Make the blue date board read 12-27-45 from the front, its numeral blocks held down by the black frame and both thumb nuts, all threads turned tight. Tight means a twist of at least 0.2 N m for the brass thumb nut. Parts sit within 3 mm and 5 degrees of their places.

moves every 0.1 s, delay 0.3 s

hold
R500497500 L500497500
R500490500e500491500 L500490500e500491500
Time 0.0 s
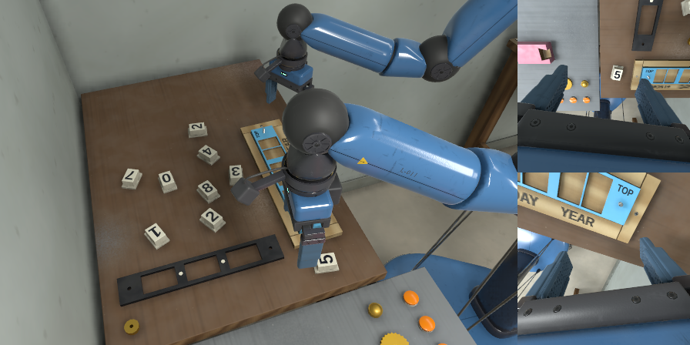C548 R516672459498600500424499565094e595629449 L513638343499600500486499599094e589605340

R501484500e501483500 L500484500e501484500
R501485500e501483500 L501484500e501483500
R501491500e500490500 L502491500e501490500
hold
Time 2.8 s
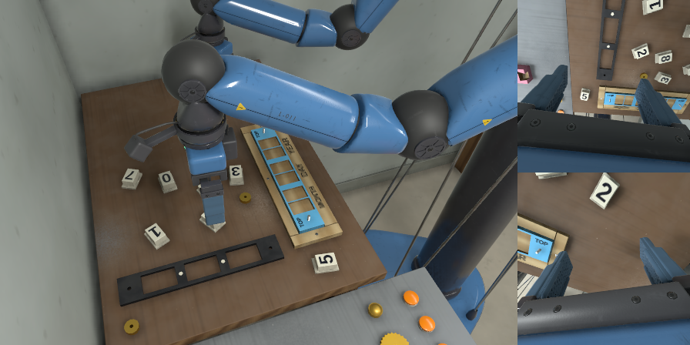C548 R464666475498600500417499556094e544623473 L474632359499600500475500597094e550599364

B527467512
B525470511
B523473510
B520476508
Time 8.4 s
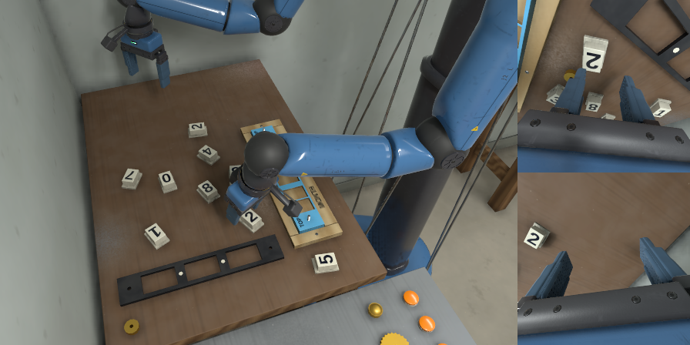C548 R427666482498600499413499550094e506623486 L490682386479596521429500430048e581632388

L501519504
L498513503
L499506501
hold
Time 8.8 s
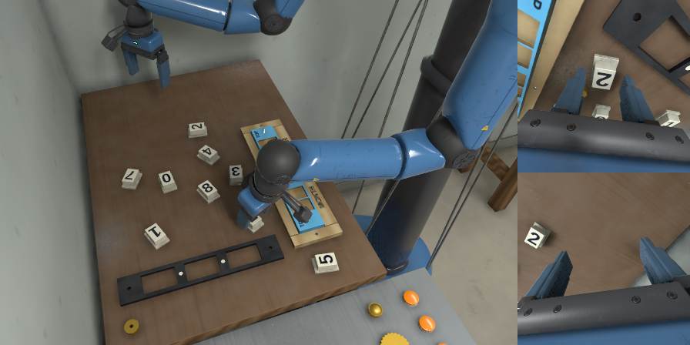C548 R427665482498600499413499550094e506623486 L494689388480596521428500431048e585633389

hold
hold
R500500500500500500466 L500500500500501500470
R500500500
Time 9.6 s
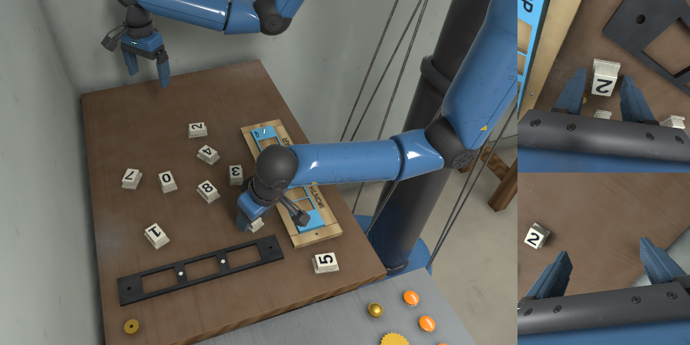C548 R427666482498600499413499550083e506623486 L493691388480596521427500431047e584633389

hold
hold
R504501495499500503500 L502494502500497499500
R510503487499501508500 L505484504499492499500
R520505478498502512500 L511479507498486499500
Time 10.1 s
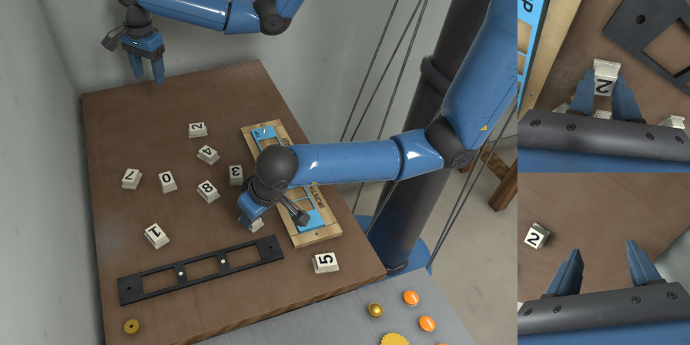C548 R427666482498600499413499550060e506623486 L494691388480596521427500431027e584633389

R529507469496503514500 L519482511498478499500
R535508463495504512500 L524488514499471499500
R538509462495504508500 L526491516500468499500
R538511461495503502500 L525494517501467499500
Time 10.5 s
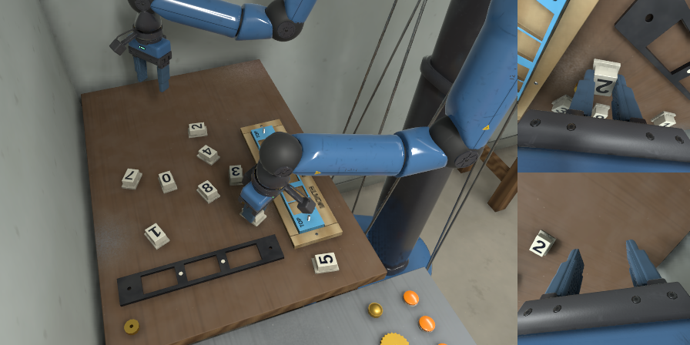C548 R433668475485599497415488552060e523629485 L497684390478596515440499420027e591633390

R538513461495503497500 L524497517501467500500
R538515462495503494500 L523499516501468501500
R538515463496502491500 L522501514501471502500
R533515467497502491500 L519504511500476502500
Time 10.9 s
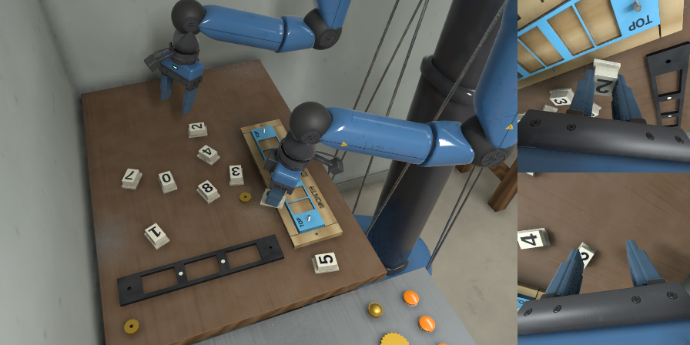C548 R450672457476597491420485558060e540632486 L509681397474597503485499401027e604632388

R524516475498502493500 L514508508500483502500
R514513485499501495500 L508508505500490501500
R505507494 L502504502
L500501500501499500500
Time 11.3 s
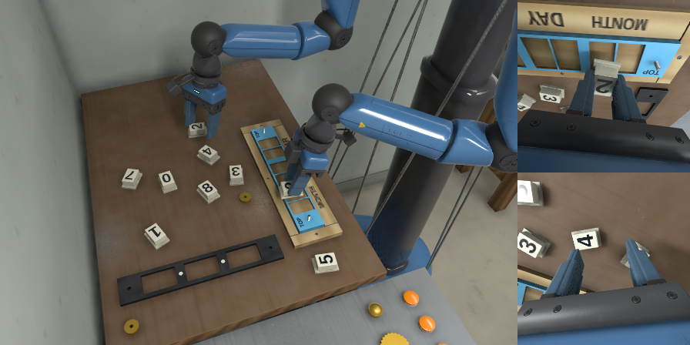C548 R465679442486598487421497561060e543633486 L518682403472596492525499403027e610630383

L500500500
R500499500
hold
hold
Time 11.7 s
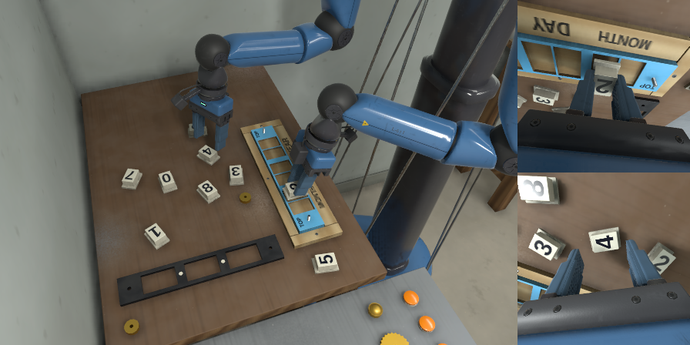C548 R467681440489599487421499562060e543633486 L519683404472596491532500405027e610630382

R500499500 L500500500
R500499500
hold
hold
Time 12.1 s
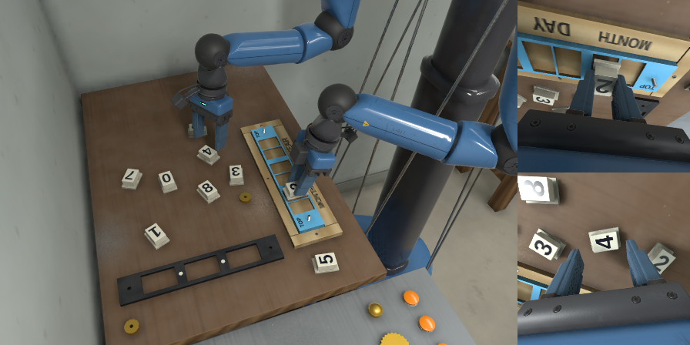C548 R467681440489599487421500562060e543633486 L519684404472596491531500405027e611630382

R498512499 L500502501499500501500
R496524498499500499500 L500505502
R497523498 L500506501499501501500
R498516498 L500505500
R499508499 L500505500500500500500
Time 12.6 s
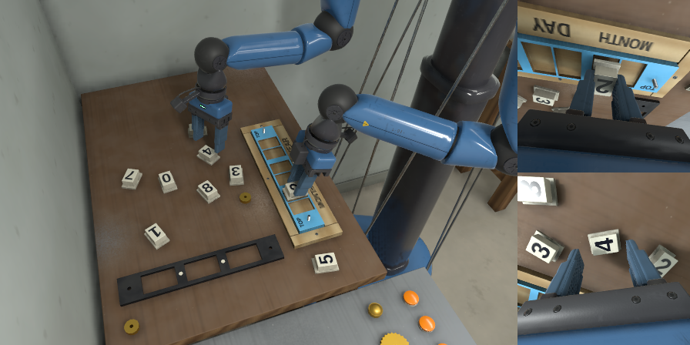C548 R466686439490599486421501562060e542633486 L519685404471595490531500405027e610630382

R500502500 L500504500
L500504500
hold
hold
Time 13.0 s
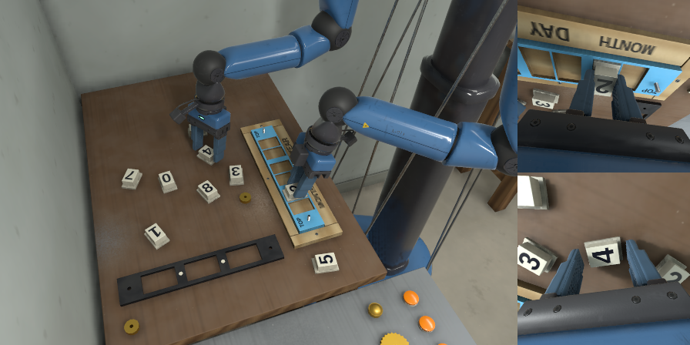C548 R466691439490598486421501562060e542632485 L519686404471595490531499405027e611630382

hold
hold
hold
hold
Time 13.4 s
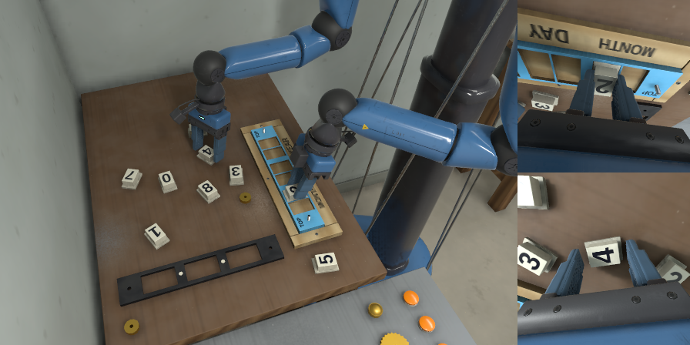C548 R466691439490598486421501562060e542633485 L519687404471595490531500405027e611630382

hold
hold
R500501500500501500470 L500501500500500500515
hold
R500500500
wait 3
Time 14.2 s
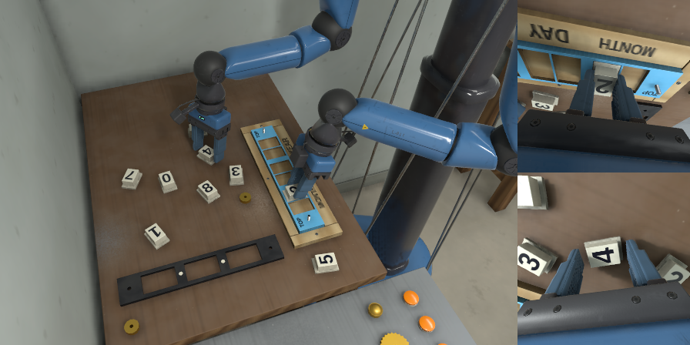C548 R466691439490598486422501562060e542633485 L519687404471595490531500405027e611630382

hold
hold
R501495500501495501500 L496493499501499500500
R504487500502487503500 L489481497504498500500
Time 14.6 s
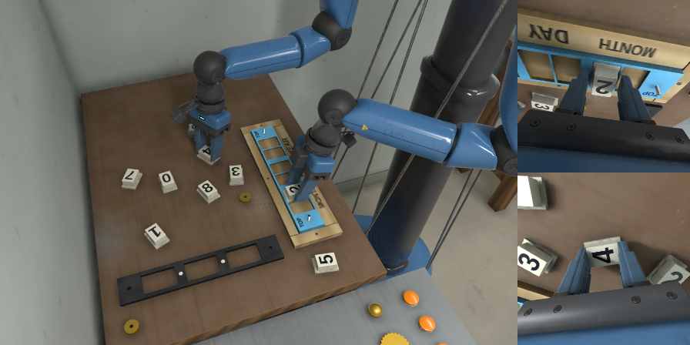C548 R466691439490598486422501562039e542633485 L519687404471595490531500405042e611630382

R509484500504477504500 L475477494506496501500
R512487500506467505500 L457483489508494502500
R513492499507461506500 L445490485509493502500
R513495499507459506500 L441494483507492502500
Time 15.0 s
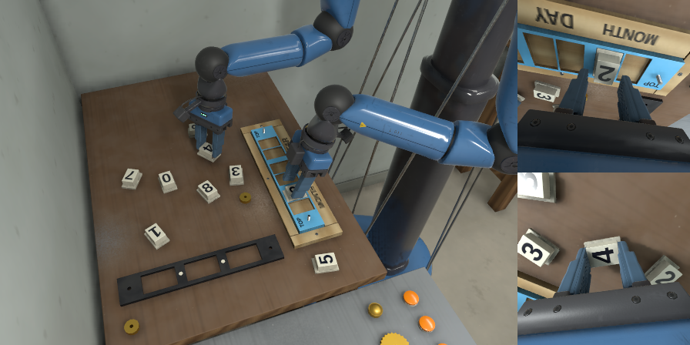C548 R468686439488598487411496546039e544633486 L513681403471595494534505406042e607631385

R514495499507459505500 L441496482504492503500
R514495499507459504500 L442497482502492503500
R515496499507459504500 L443499481500491502500
R515497499507459504500 L443500481497490501500
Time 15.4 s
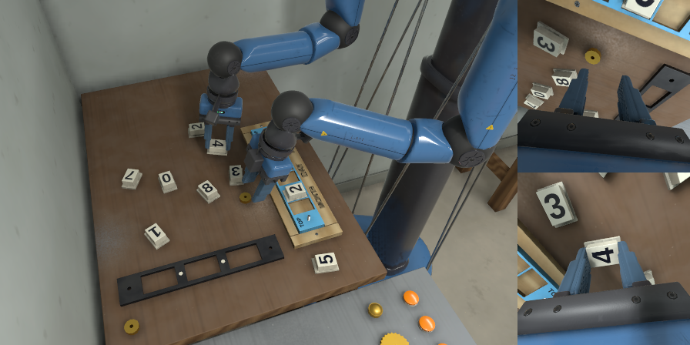C548 R474683438486599490402485485039e548633489 L488678396468595501544516412042e586633390

R515498499507458503500 L444502480494490499500
R514498499507458503500 L445504480491490497500
R514498499507459502500 L452506481490491497500
R515498500507459502500 L463509485491493497500
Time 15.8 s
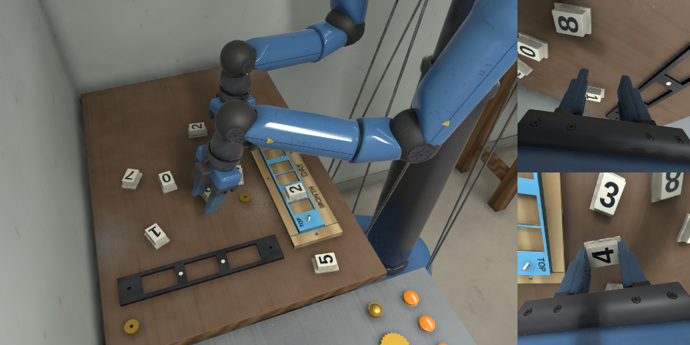C548 R481682438486599492433485428039e551633491 L462678387468594493556514419042e561628390

R515498500507459502500 L477508491493496497500
R515498499507458501500 L491503497
R516498499508458501500
R516499500508459500500
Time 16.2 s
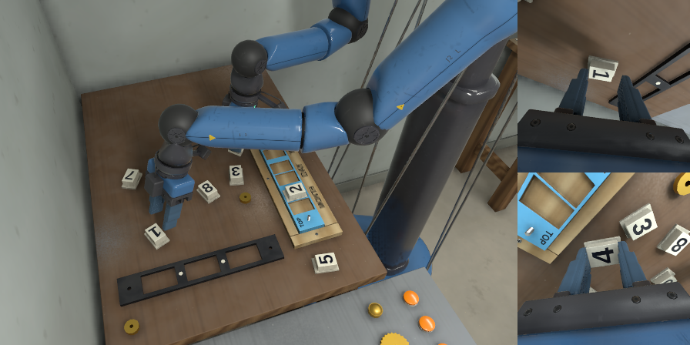C548 R487681437487599495490493401039e554632494 L445681380475594478565500424042e540617391

R515499500508459499500
R514499499508459499500
R514500499508459498500
R515501500508459497500
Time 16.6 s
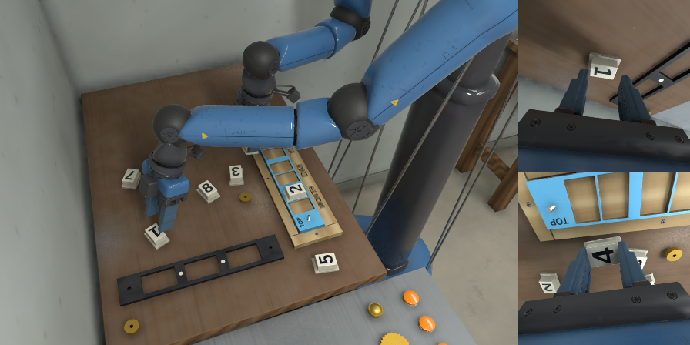C548 R494681437489599499552505415039e555632496 L445682380474594477565500424042e539617391

R515501501508460497500
R515500500509460496500
R515501500509461495500
R514502500509463494500
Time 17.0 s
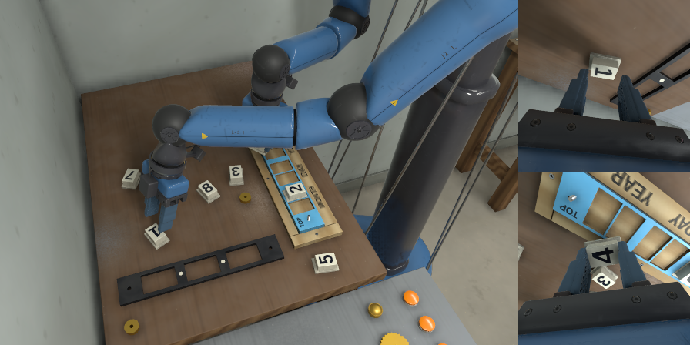C548 R500681437491599505592510463039e554632497 L445682380474594477565499424042e539617391

R511504500507468494500
R508507500505477495500
R506506501504486497500
R503503501502494499500
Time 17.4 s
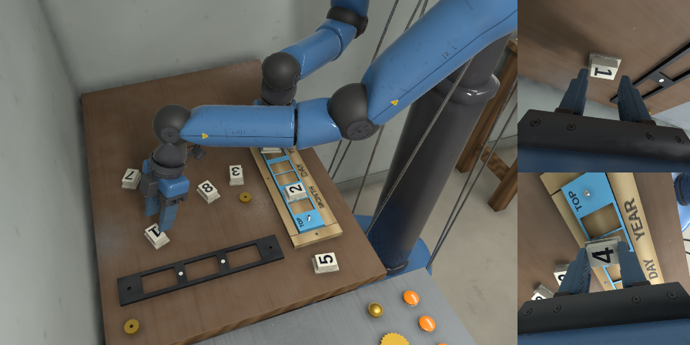C548 R506682437494599514598503519039e552632496 L445682380474594477565500424042e539617391

hold
hold
hold
L500500500500500500518
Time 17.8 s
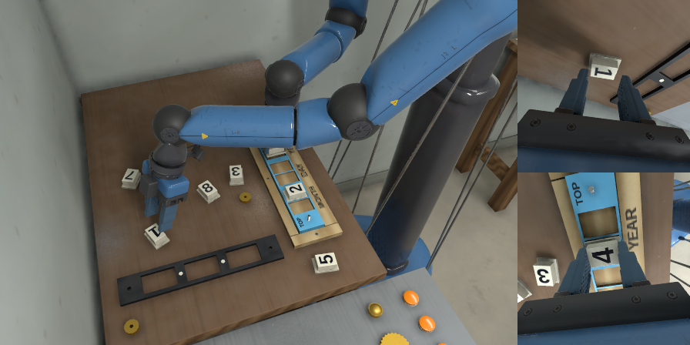C548 R508684437495598517595500532039e552632496 L445682380474594477565500424042e539617391

hold
hold
hold
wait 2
R500501500499500500500 L499506499
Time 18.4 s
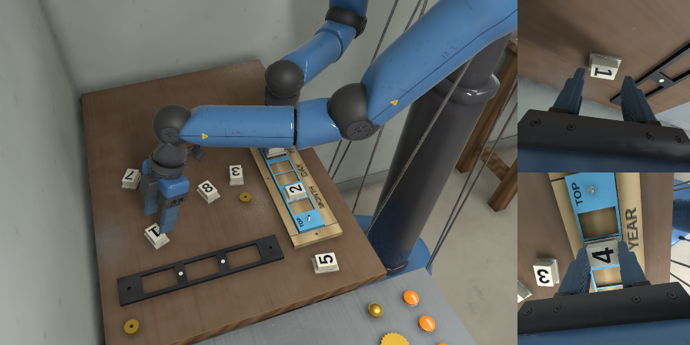C548 R508684437495598517595500531039e552632496 L445682380474594477565500424060e539617391

R499504499497499500500 L496517497
R499505499 L494521495500501500500
R500505500 L495517496
R500505500 L497511498
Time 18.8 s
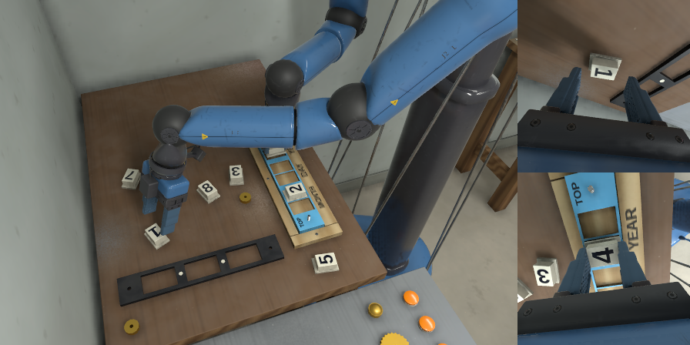C548 R508684437495599515595500532039e553632496 L444684380474594477565500424060e538616391

R500504500
R500503500
hold
hold
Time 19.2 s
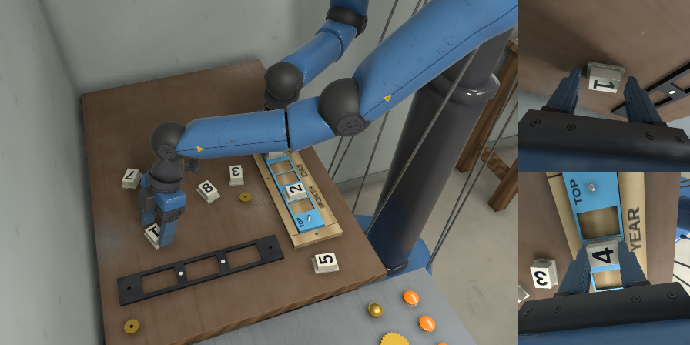C548 R507687437495599514595500532039e553632497 L442691378474594478565499424060e534614390

R500501500499500499500
hold
hold
R500500500
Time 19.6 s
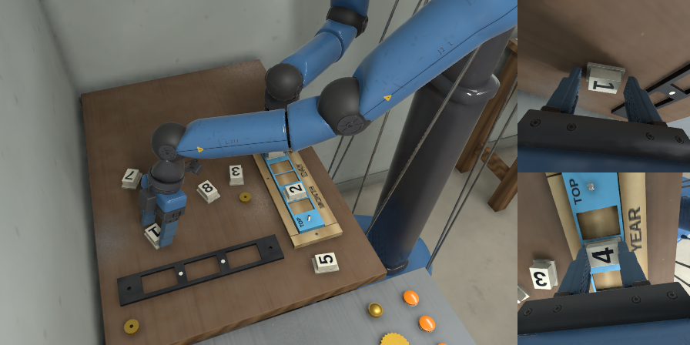C548 R507687437495599514595501532039e553632497 L443691378474594478565500424060e535614390

hold
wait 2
R500500500500500500514 L500500500500500500470
hold
hold
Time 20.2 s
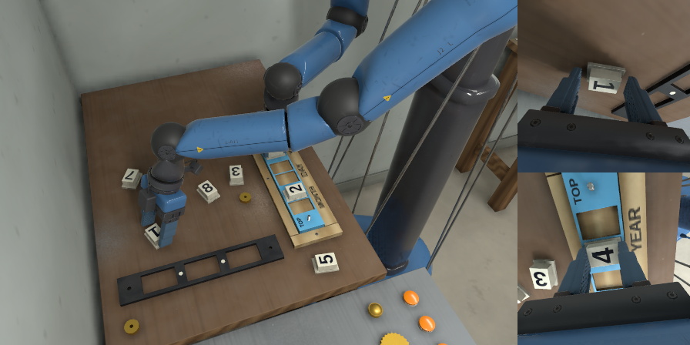C548 R507687437495599513595500532039e553632497 L442691378474594478565500424060e535614390

hold
hold
hold
R499494499 L502496500501502500500
R496481497497501501500 L509488502503507500500
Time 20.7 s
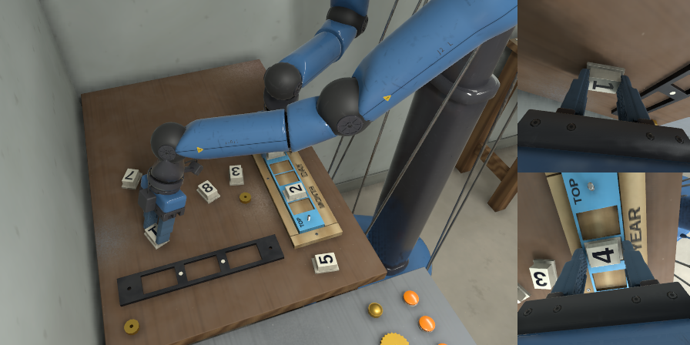C548 R507687437495599513595500532053e553632497 L442691378474594478565500424039e535614390

R489471493493502503500 L518482505504513500500
R475470491487503505500 L531482508504522501500
R461473490482505507500 L541485510502530501500
R451478491483507509500 L548488511498535501500
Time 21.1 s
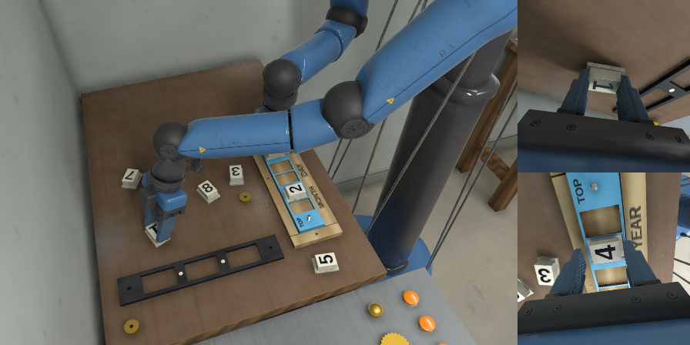C548 R506681436494599510595503531053e553632496 L445687379473595482559502419039e542619389

R444483492486508509500 L552490511493537501500
R441488493490508508500 L555493510490538500500
R440491494493509507500 L556494510488538498500
R440494494496509504500 L557495510488538497500
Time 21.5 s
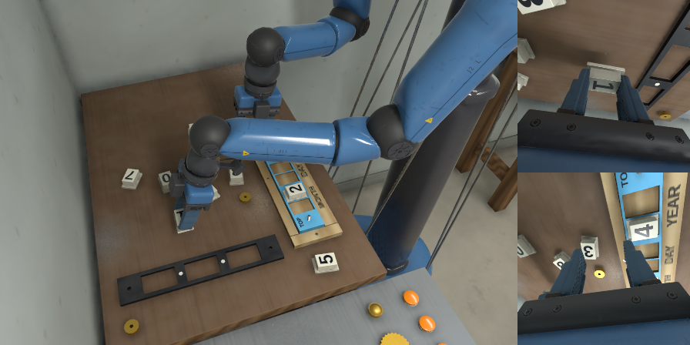C548 R487670432483598487596520520053e552633492 L464680383466594497515502401039e567630389

R441497495498509502500 L556497511490538496500
R442500495499509499500 L554499511494537494500
R443503494499509495500 L551501510498536494500
R444506493497508492500 L546502510503533494500
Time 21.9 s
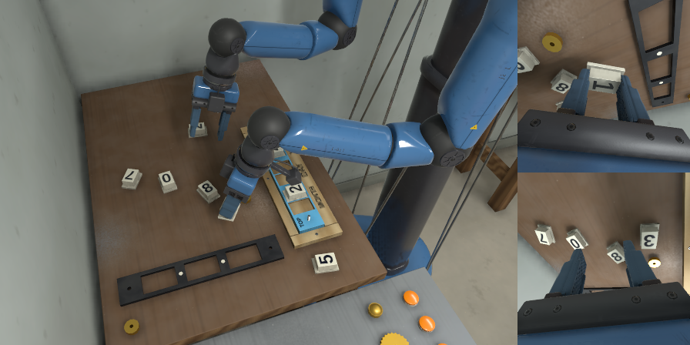C548 R461667429474594481596528505053e538632482 L489677388467594500459486410039e590633389

R448510492495506489500 L540504510506529495500
R456516490493505487500 L533505509508524496500
R464520490492504487500 L527506508509519497500
R476524490494503491500 L520511506508513498500
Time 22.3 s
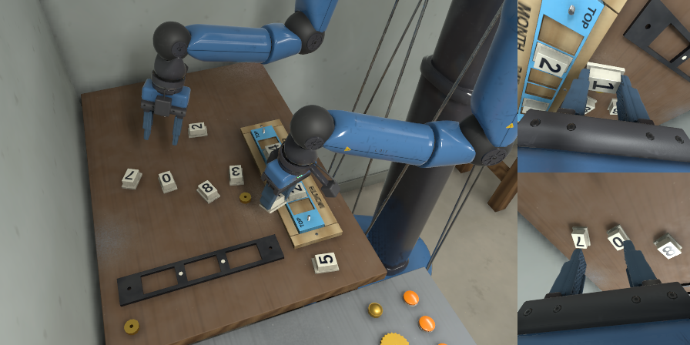C548 R436669427480596480598519492053e515625473 L510678392478596514418490443039e603632391

R488526490497502495500 L513515504506509498500
R497517494 L507510502503505499500
R501506497 L502503500501501500500
hold
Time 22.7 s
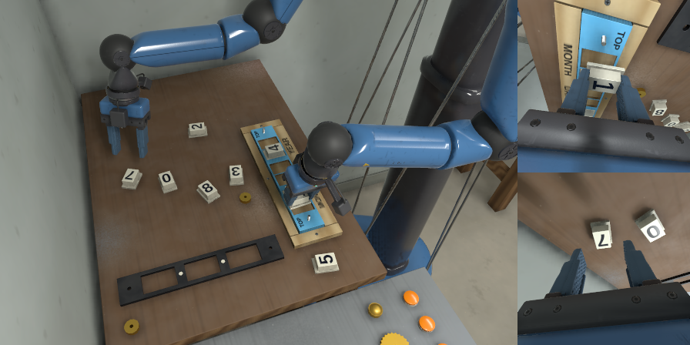C548 R422679423495596472599501486053e498615469 L520682395487594531406499465039e606631393

hold
R500512498500501500495 L500502500501500500500
R499523494 L500505500502500501500
R499521493499501500500 L500506500
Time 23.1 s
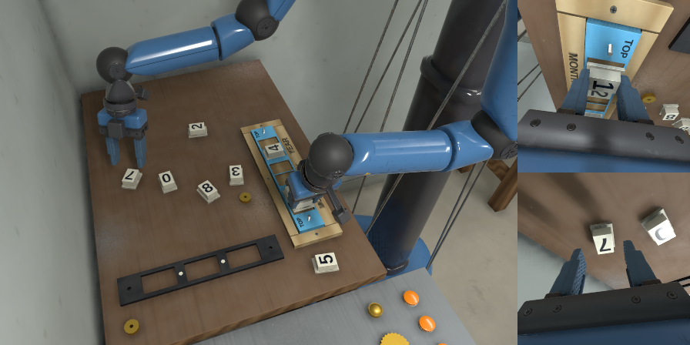C548 R422682421495596471599500486053e498615468 L522683395489594533405500468039e606631393

R499514495 L501505500
R500508498500500500500 L501504500
L501505500
hold
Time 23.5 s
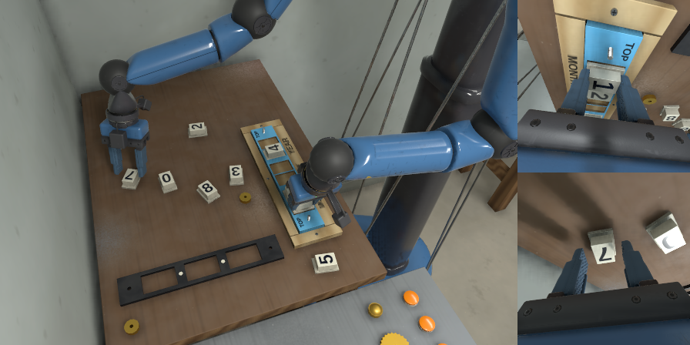C548 R421690419495595471599500484048e495613466 L521686395488593534405500468039e607631393

hold
hold
hold
L500500500
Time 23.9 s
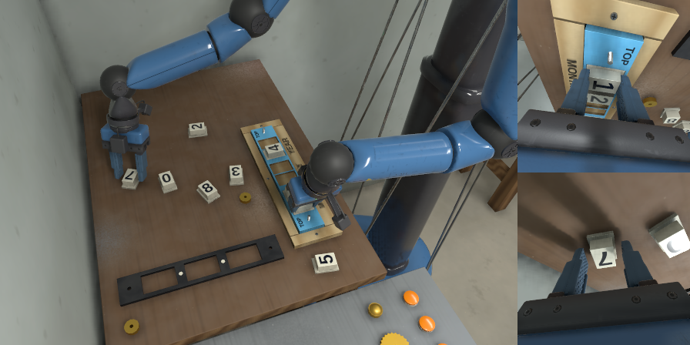C548 R421691419495595471599500485048e495612466 L522687395488593534405499468039e607631393

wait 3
R501499500500500500470 L500500500500500500521
hold
R500500500
hold
hold
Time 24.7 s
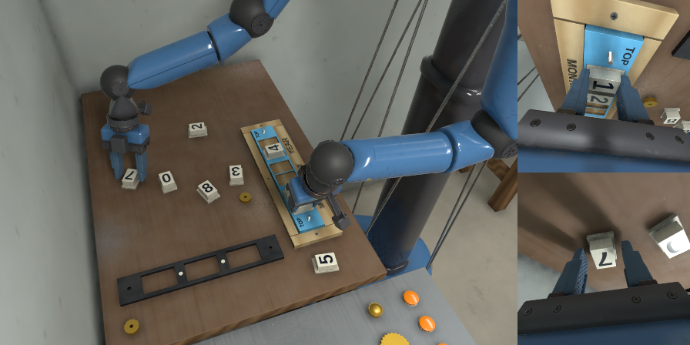C548 R421691419495596471599500485048e495612466 L522687395488593534405500468039e607631393

hold
R502496500501501501500 L501496496499501500500
R508486501502504503500 L504487485497501501500
R517480501502507505500 L508481472494502502500
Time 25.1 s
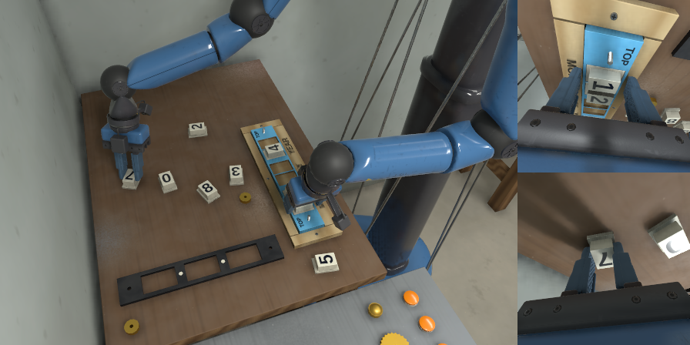C548 R421691419495596471599500485027e495612466 L522687395488593534405500468060e607631393

R529482503502511507500 L512484461492504502500
R538486504502514508500 L513489453491505502500
R546489504501517506500 L515493448494506500500
R551491504499519504500 L515498447498507497500
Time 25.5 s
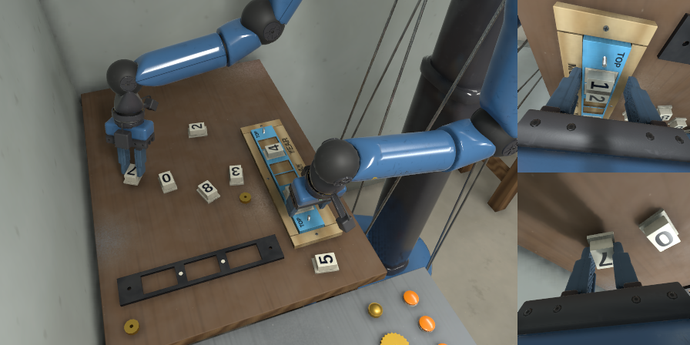C548 R426685419488596474597506477027e509622469 L524681386487595529404496471060e607631396

R554494503497519500500 L513505456502507495500
R556496503495518497500 L510511470505506495500
R557497503494518495500 L505508484
R558498503494518493500 L502502495
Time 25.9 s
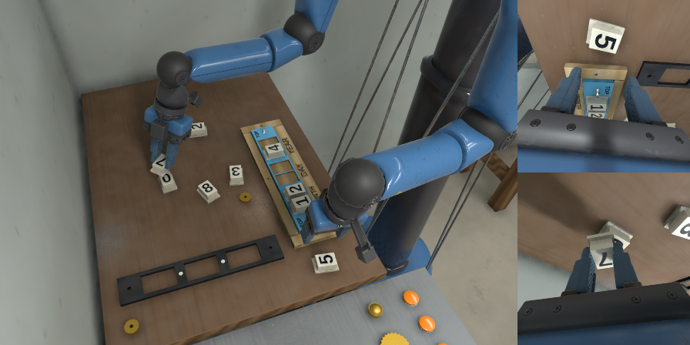C548 R448680421473594480587514452027e532631478 L530679364490596525402495480060e598632396

R559499504495518492500
R560500504495518492500
R559501504496518493500 L500500500
R557503504499518494500
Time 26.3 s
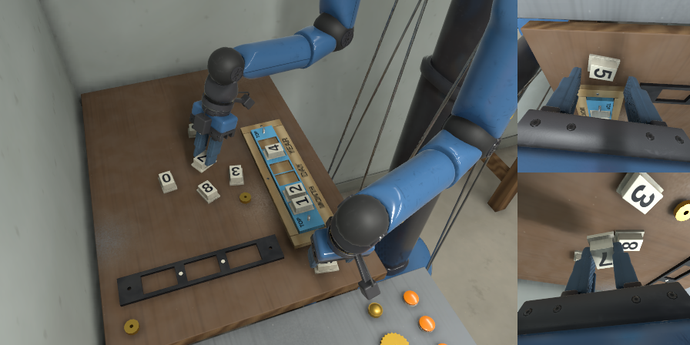C548 R476678422476595479568501427027e548633489 L532682358495596529401499484060e595633394

R553505504501518497500
R548507504502517500500
R536511504503513502500
R523513503503508502500
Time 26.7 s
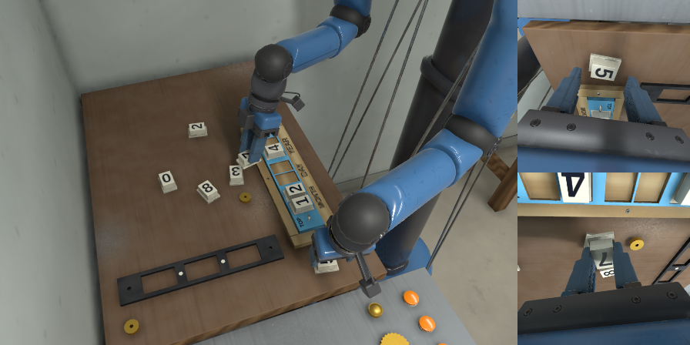C548 R501679424476596483545496411027e556631502 L532682358495596529401499484060e595633394

R511510501501504501500
hold
hold
hold
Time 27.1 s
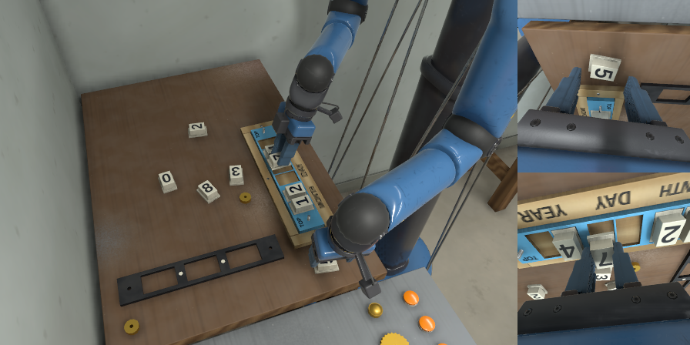C548 R512683425472595490533500405027e554631507 L532682358495596529401499484060e595633394

R500502501501500500500 L500512504500501499500
R500505501 L499522508500502499500
R500506500 L499521508
R500505500 L500515505
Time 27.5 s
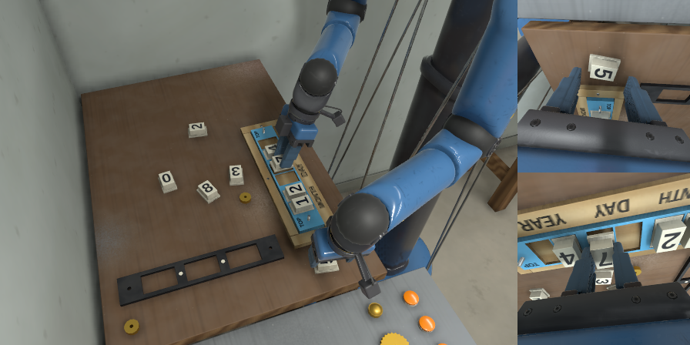C548 R512684425472595490532500405027e554631507 L532682358495596528401499484060e595633394

R500504500 L500508503
R500504500
hold
hold
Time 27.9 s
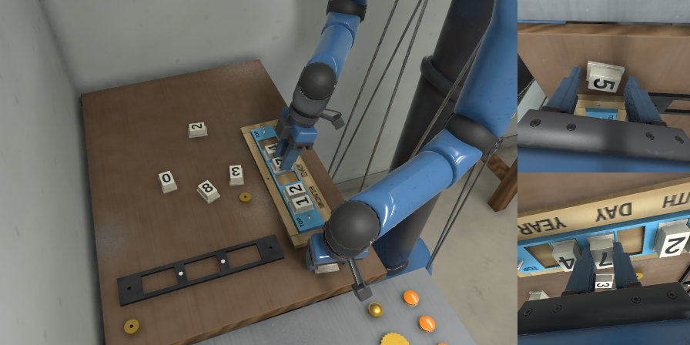C548 R512687425472595491532500405027e554631507 L532691361496596529401500486060e596632394

hold
R501501500500500500515 L500499500500500500470
hold
hold
hold
